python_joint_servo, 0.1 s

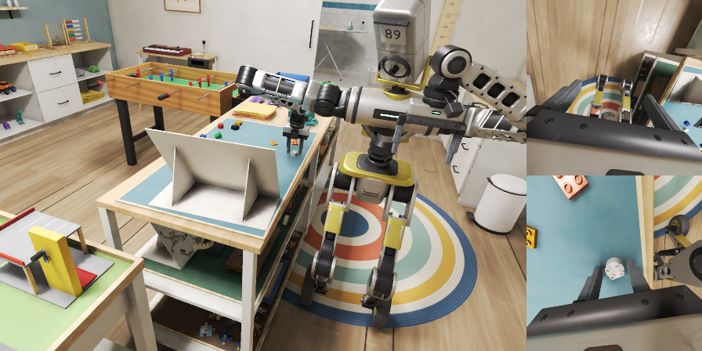R joints 150 78 61 137 106 62 -44, -136 -362 30, 0 0 -100, -3 100 0, 43. L joints 107 21 -70 91 -72 115 -104, 398 67 347, 0 0 -100, 0 -100 0, 110. Torso joints 353. Base. Camera 1193 -65 667, -82 -27 -50, -34 94 5
right.servo_j([2.615, 1.367, 1.067, 2.385, 1.846, 1.080, -0.767])
right.gripper.move(0.043)
left.servo_j([1.871, 0.374, -1.220, 1.588, -1.253, 2.009, -1.807])
left.gripper.move(0.110)
torso.move(0.353)
base.move(0.000, 0.000, 0.000)

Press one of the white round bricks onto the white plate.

right.servo_j([2.594, 1.380, 1.101, 2.378, 1.863, 1.079, -0.764])
right.gripper.move(0.004)
left.servo_j([1.870, 0.375, -1.221, 1.590, -1.254, 2.008, -1.806])
